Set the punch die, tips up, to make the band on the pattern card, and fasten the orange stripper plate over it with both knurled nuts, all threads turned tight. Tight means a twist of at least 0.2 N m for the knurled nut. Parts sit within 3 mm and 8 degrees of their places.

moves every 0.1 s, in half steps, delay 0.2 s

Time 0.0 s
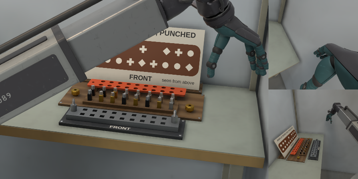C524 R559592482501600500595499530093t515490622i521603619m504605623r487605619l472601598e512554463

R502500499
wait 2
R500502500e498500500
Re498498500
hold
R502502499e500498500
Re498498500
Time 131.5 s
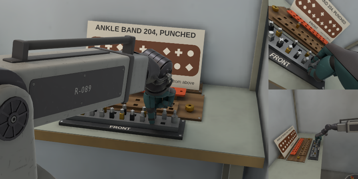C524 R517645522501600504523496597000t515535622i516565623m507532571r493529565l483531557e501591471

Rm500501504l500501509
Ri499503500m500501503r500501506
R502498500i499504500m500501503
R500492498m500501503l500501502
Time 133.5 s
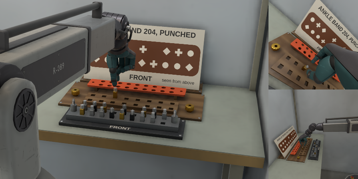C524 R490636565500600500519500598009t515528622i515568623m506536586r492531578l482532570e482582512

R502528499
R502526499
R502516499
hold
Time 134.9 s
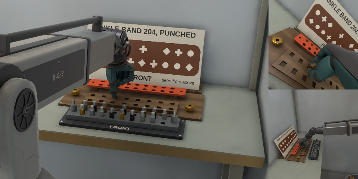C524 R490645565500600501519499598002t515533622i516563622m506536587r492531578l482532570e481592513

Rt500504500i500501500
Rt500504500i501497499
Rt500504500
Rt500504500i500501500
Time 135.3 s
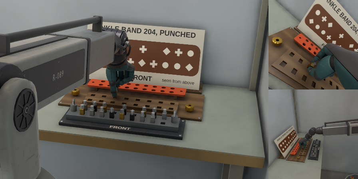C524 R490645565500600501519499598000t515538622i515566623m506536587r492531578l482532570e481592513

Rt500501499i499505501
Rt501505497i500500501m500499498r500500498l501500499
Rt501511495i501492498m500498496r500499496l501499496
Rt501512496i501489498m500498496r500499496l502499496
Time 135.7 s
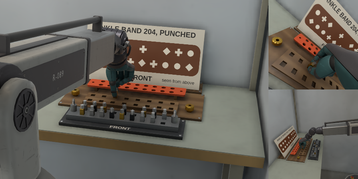C524 R490645565500600501519499598000t515539622i516566622m506537587r492531578l482532570e481592513

R502498499i501492498m500498496r500499496l502499496
R502488500t501511496m500498496r500499496l502500496
R502474500m500498496r500499496l501499496
R502452500m500498496r500499496l501499496
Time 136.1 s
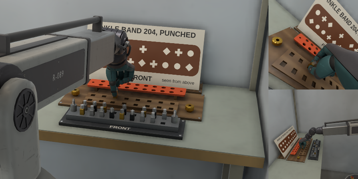C524 R490645565500600500519500598000t516541621i516564622m506536584r492530574l483531566e481592513

R503432497m501498496r500499496l500499496
R518430478m501498496r500499496
R539444452t500510496m500499496r500499496
R556468431m500499496r500499496l501501499
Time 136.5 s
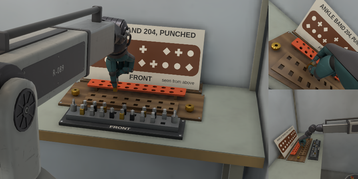C524 R490635565500600501519499598000t516542621i516565622m506535582r492529570l484530560e481583512

R563488421502502500500
R566498415m500499496r500500497l500501499
R566500415502504499500
R566500415502504499500m500499496
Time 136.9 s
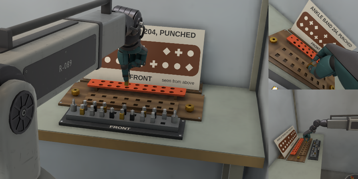C524 R500627552500600502520498598000t516542621i516565622m506535580r492528566l484530558e490577499

R567502413m501499496r499501498
R564506417500502500500
R563514421m500499496
R545532443m500499496l501500500
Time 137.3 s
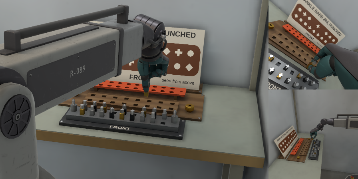C524 R514627533501600504522496597000t516542621i516565622m507534576r492528565l483531557e500577481

R524548471
R508548494t501509496m500499497
R504538501
R502520500
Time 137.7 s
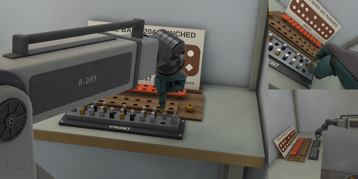C524 R524634520501600504523496597000t515543621i516565622m507533572r492529564l483531556e507582470

R502506500
hold
R500500500
hold
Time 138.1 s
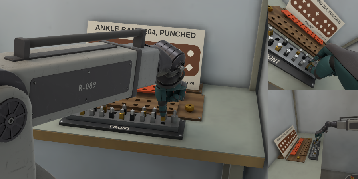C524 R524639521501600504523496597000t515543621i516565622m507533571r492529564l483531556e507587470

hold
R502502499502500500500
R501504496506500499500
R499508494511500499500
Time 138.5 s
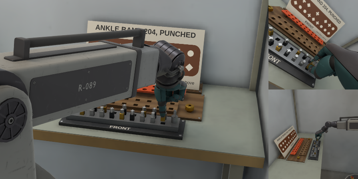C524 R524639520501600504523496597000t515543621i516565622m507533571r492529564l483531556e507587470

R500510492513500497500
R501510494
R500508498
R502510500
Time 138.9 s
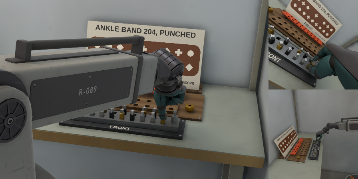C524 R524641519502599511523489597000t515543621i516565622m507533571r492529564l483531556e506590466

R502510500
R502508500
R502508500
R502508500
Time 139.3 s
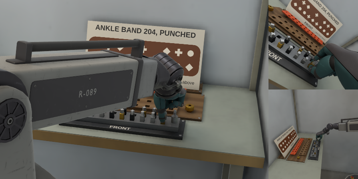C524 R524643519502599511523488597000t515543621i516565622m507533571r492529564l483531556e506591466

R502508500
hold
hold
Rt502508497l500500501
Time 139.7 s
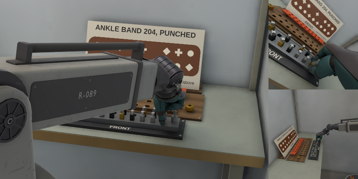C524 R524645519502599511523488597000t515543621i516565622m507533571r492529564l483531556e506593466

Rt501504498i501496499r500500499
Rt499500500i500501500r501500500l501500500
Rt500499500r500501500l501500500
Rr499500500
Rt500499500i500501500r499500500
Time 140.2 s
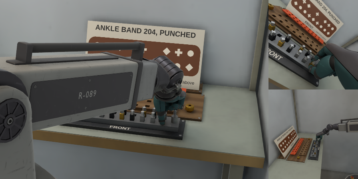C524 R524645519502599511523488597000t516542621i516566622m507533570r492529564l483531557e506593466

Rt500498500i500502500
Rt500496500i500503500
Rt500497500
Rt500493500i500503500m500501508r500500503l500500506
Rt500490501m500501506l500500505
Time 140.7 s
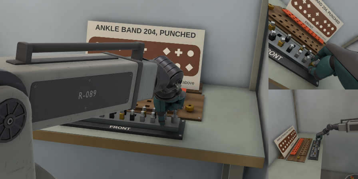C524 R524645519502599511523488597000t515539621i516569622m507532570r492529565l483531556e506593466

R500498500t500491501i499502501m500503511r500502509l500501509
R500494500t500494501l500501505
R502482500m499502507r499501506
R502466500m499501503l500501502
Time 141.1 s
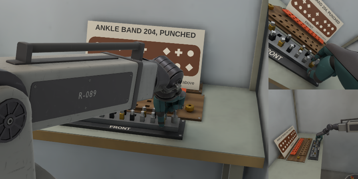C524 R524645519502599511523488597008t515530622i516572623m507534578r492529570l482531562e506593466

R499450514m500500502r500500502l500501504
R491438535i500499500m500500502l500501504
R485448562498498501500r500501501
R481474586496498501500i500498500m500501502l500500502
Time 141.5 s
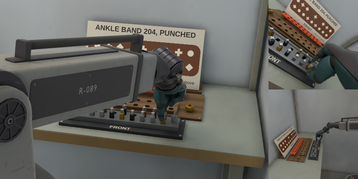C524 R524637520502599511523488597012t515527622i515572623m506536584r491530576l482532567e506587466

R478496598496498501500t500499500i500498500
R475502603496498501500i500497500
R473500600496498501500i500498500l500500501
R475500603496498501500
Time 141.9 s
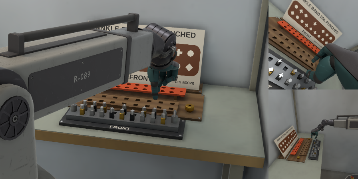C524 R519630537502600508522492597011t515527622i515570623m506536586r491531578l482532569e504581483

R475500601496498501500
R476500599496498501500
R476502597496498501500
R476506595498498501500
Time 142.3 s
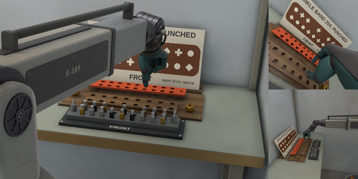C524 R513630559501600504520496598011t515526622i515568623m506536587r491531578l482532570e500580506

R481514576
R489526545500500500500
R496524517
R501512504
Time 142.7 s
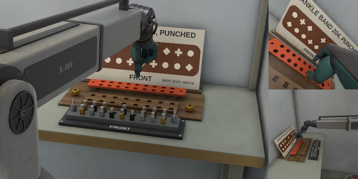C524 R507632579500600501519499598011t515526622i515568623m506536587r491531578l482532570e497581527

hold
hold
hold
Rt500496501i500506500m499502505
Rt500484502i503518500m498515522
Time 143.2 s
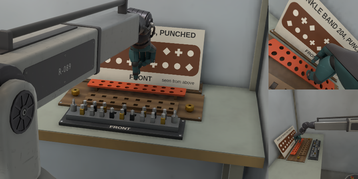C524 R506635582500600501519499598011t515526622i515568623m506536587r491531578l482532570e497584529

Rt500473501i505526498m499539533
Rt500471499i508525497m500560528
Rt500478498i506518496m502551514
Rm502530502
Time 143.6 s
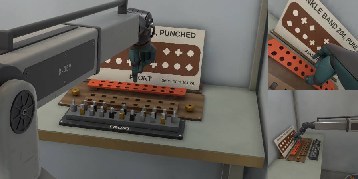C524 R507635582500600501519499598055t515506624i519590622m504562616r491531578l482532570e497584529

Rm501512499
hold
R502504499t500502500i500498501m500498500
R500516498t500506500i500495502m500493500
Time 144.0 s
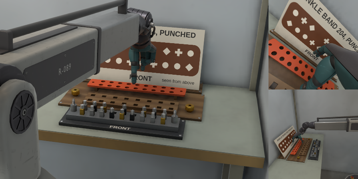C524 R507635582500600501519499598093t515490622i524603619m506604623r491531578l482532570e497584529

R500526498t500509500i500492502m500490500
R500528498t500510500i500490503m500489500
R500528498t500510500i500491502m500495500
R502526499t500504499m500495500
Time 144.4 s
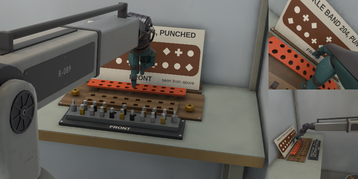C524 R506639581500600501519499598084t515497622i523596621m506596623r491531578l482532570e496587529

R502522500t500503500
R502520500t500502500
R502518499i500497500m500498500
R502510499t500507500i500495501m500496500r500499496l501500498
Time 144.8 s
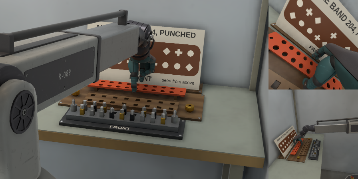C524 R506645581500600501519499598071t515504622i523589623m506590623r491531578l482532570e496591529

Rt500501500i500501500m500499500r500499500l500500501
Rm500501500r500500501
hold
Rt500501500i500499500m500497500
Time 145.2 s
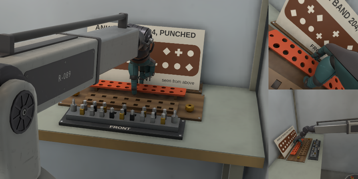C524 R506647581500600501519499598065t515508622i523587623m506588623r491531577l482532569e497594529

Rt500505500i500497500m500495500
Ri500496500m500495500
Rt500504500i500496500m500495500
Ri500495500m500495500
Ri500495500m500495500
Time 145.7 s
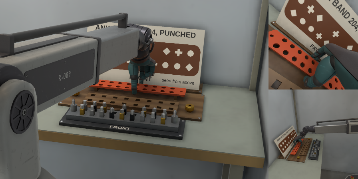C524 R506647581500600501519499598060t515510622i523586623m506584623r491531579l482532570e497594529

Rt500502500i500495500m500495500
Rt500503500i500495500m500499500
Rt500499500i500495500m500501500
Rt500505499i500498500m500496499r500500499
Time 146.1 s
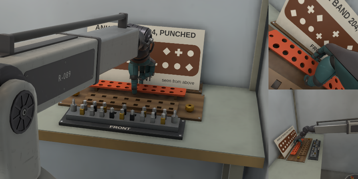C524 R506647581500600501519499598053t515512622i523580623m506579623r491531579l482532570e497594529

Rt501517497i500493500m500491498r500499496l501500498
Rt502527494i499489499m500486497l502499496
R500498498t502528493i499486498m499485496r500499496
R500488498t502528493i499485498m499484496r500499496l502500496
R502474499r500499496l502500496
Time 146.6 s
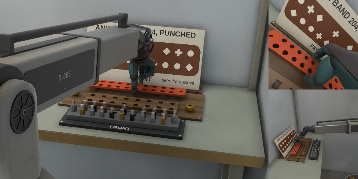C524 R506647581500600501519499598049t515514622i524578623m507578623r491531576l482531568e497594529

R502458499r500499496l501499496
R500444490r500499496l501499496
R494434466r500499496l500500497
R491438438r500499496l500500497
